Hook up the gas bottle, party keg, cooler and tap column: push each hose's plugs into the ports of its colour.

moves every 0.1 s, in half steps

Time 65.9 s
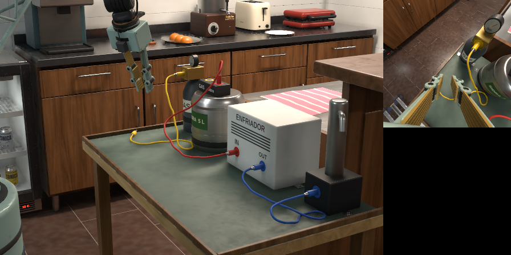C517 R452614746517592535587503452028e417471620

R455586478504466499500
R458590481505466498500
R458590486506468496500
R472578495506476496500
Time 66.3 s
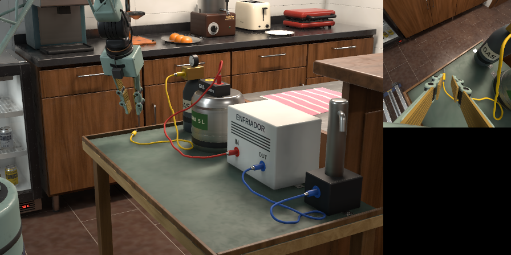C517 R443631742510591541596502473028e417475623

R482562502503486497500
R493542508500494500500
R497524508
R501510504
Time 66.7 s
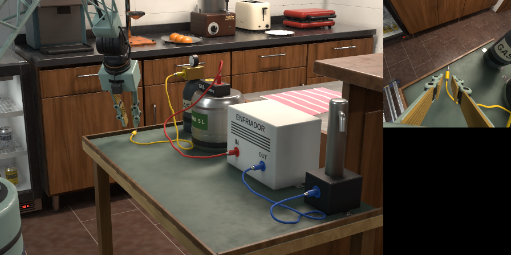C517 R440644743508590544598500482028e417482627

hold
hold
R500500500
R500502500
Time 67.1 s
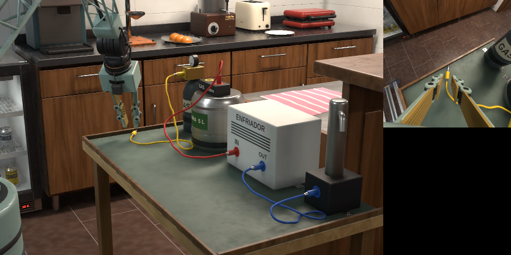C517 R440644743508590544598500482028e417482627

R501510504
R503520510500498500500
R504530514502496501500
R505534516503496499500
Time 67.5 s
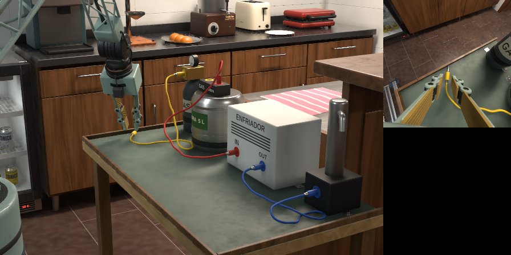C517 R441648745507590544599500483028e418486629

R503532516
R502526513
R502518507
R501510504
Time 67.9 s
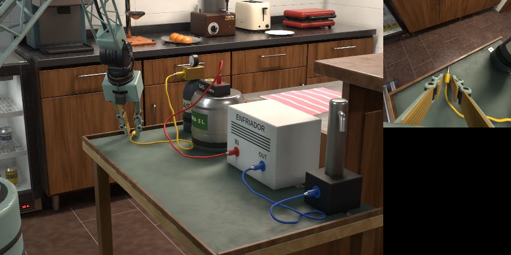C517 R441653747507589544599500484028e419492631

R499504502
hold
hold
R500500500500500500472
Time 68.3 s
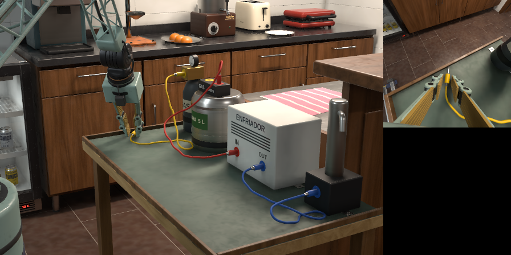C517 R441654748507589545599500484028e419492632

hold
R500500500
hold
hold
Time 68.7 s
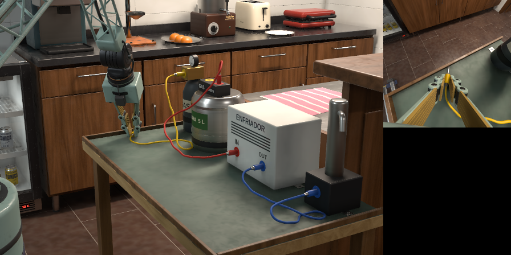C517 R441654748507589544599500484014e419492632

hold
hold
hold
R500480500
R503458499
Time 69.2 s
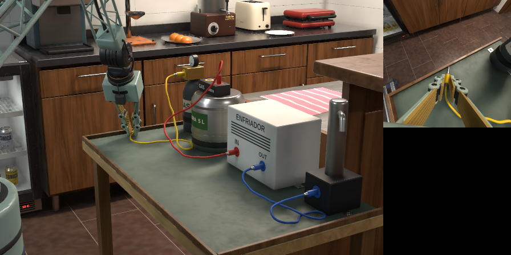C517 R441652748508589545599500484014e418491631

R509432492491492495500
R521420488480484489500
R531416483469478481500
R539416478462472474500
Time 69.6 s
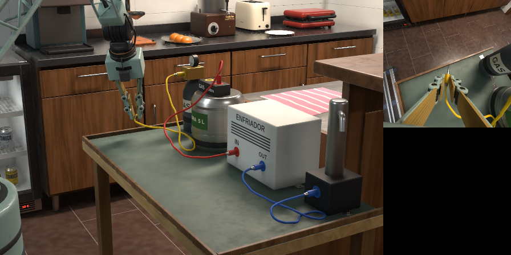C517 R446634745511594532599489499014e418482627

R544422475459468471500
R547422474458468469500
R551426475458468469500
R553430476458468469500
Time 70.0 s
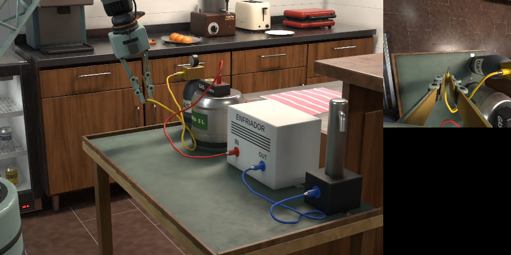C517 R456618739525596509592474529014e416483628

R556432479456468468500
R555436481457468466500
R560440485457468466500
R562440485459468467500
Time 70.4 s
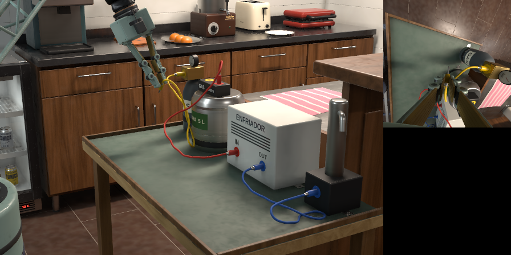C517 R469604735544589489575470559014e413491632

R565442489459468467500
R567444489459468465500
R570446492457466464500
R570448492457466466500
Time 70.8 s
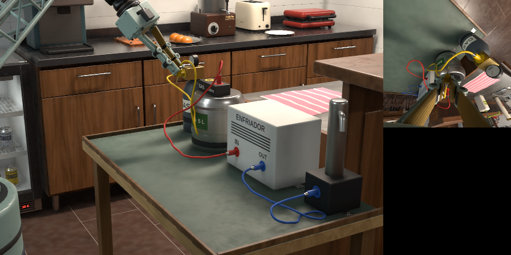C517 R484592732565573479551478583014e411500637

R572450493459466467500
R574452494461468466500
R577462492462468468500
R572474493465472471500
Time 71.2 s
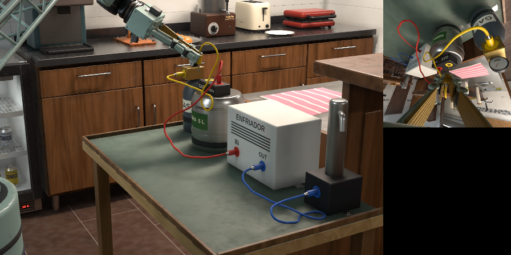C517 R500582731583551479527496596014e412503638

R554498495479482482500
R530522498491492490500
R513528498
R504522501
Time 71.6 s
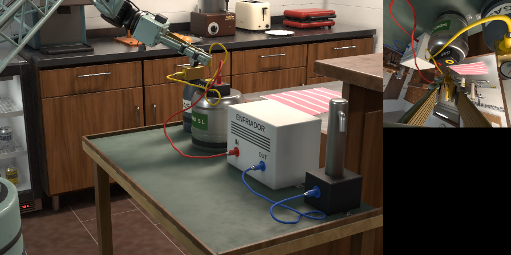C517 R506586730587544480522501598014e414506638

hold
R500504500
hold
R500500500
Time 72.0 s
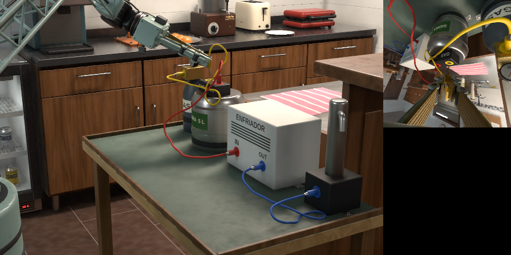C517 R506587730587544480522501598014e414506638

R500500500
R500508500
R500516500498498499500
R502520501
R500522500
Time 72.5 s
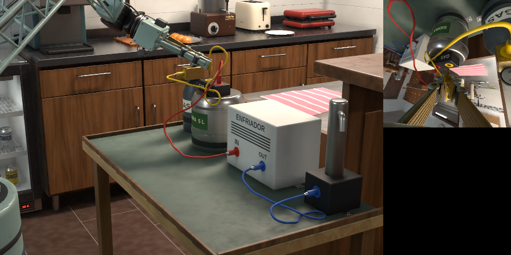C517 R506589730588544480521502598014e414508639

R500524500499500502500
R500524500
R500524500
R500526500501500503500
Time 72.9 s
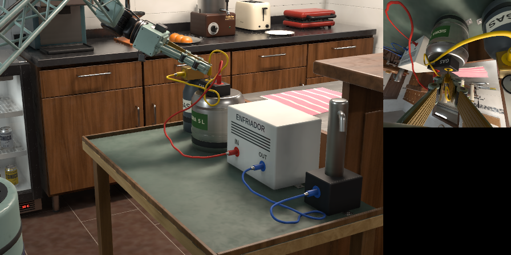C517 R506594730588544480521502598014e414511640

R500530500501500504500
R500528500502500507500
R500532500
R500532500
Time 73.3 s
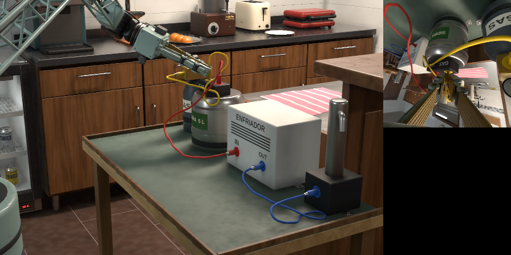C517 R506596730587544480521501598014e414512640

R500530500
hold
hold
hold
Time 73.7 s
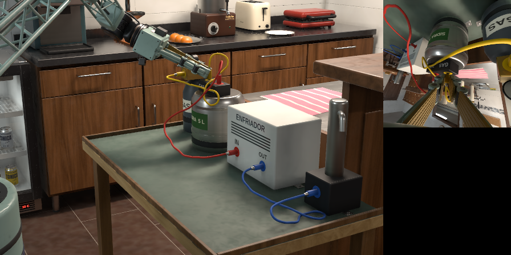C517 R506596730587544480521501598014e414512640

hold
hold
R500526500
R500532500
R502534501
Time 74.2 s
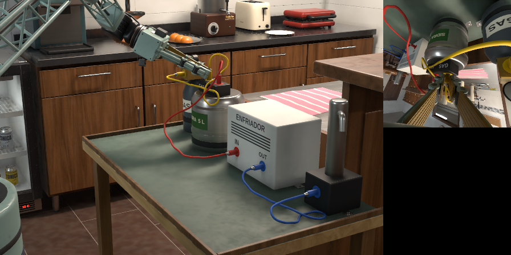C517 R506598730587544480521501598014e414512640

R502534501
hold
R500530500
R500520500
R502512501499500504500
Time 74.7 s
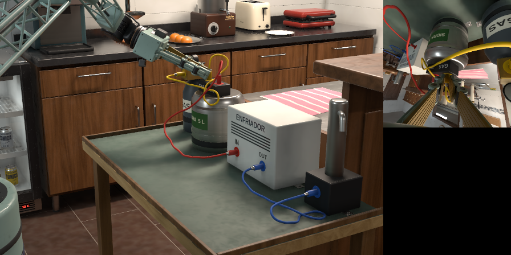C517 R506598730588544480521501598014e414513640

R502504501
R500500500499500502500
R500498500
R500498500500500500514
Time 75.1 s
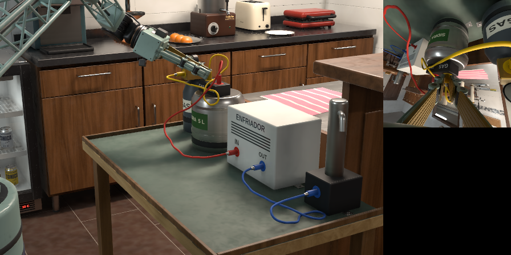C517 R506598730587545480521502598014e414512640

hold
R500500500
hold
hold
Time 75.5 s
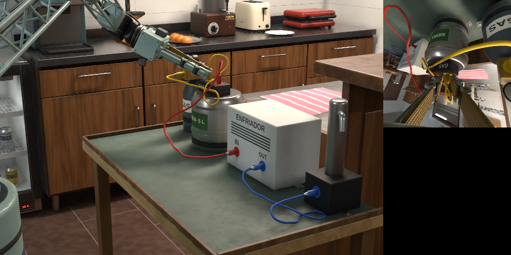C517 R506597730587545480522502598028e414513640

hold
R486494504
R470484507
R446472511
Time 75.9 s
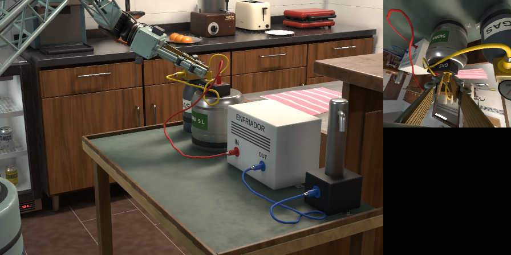C517 R501595731587545480521502598028e412512640

R430464514500500500503
R417458520
R413454521500500500525
R418458518
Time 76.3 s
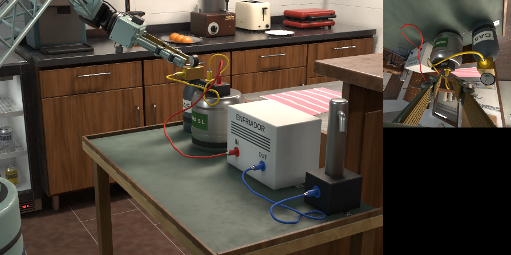C517 R483586735587545481521501598047e402508641

R430464514500502500520
R449476512
R468484508
R484492503
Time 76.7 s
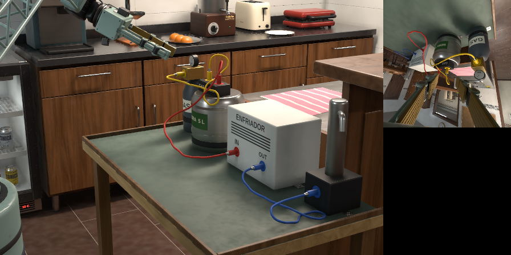C517 R473580738587545480521501598060e395508641

hold
hold
hold
hold
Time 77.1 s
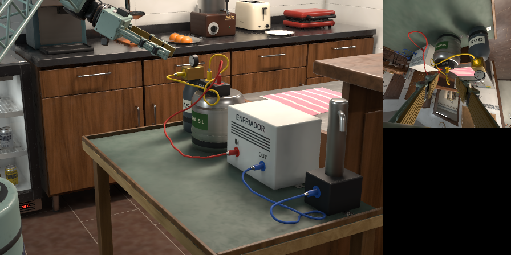C517 R473581738587545480522501598060e395509641

hold
hold
hold
hold
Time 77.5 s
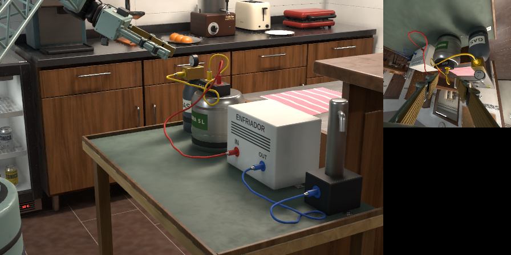C517 R473581738587545480522501598060e395509641

hold
hold
hold
hold
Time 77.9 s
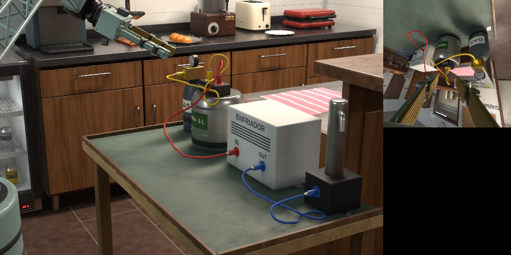C517 R473581738587545480522501598060e395509641

done
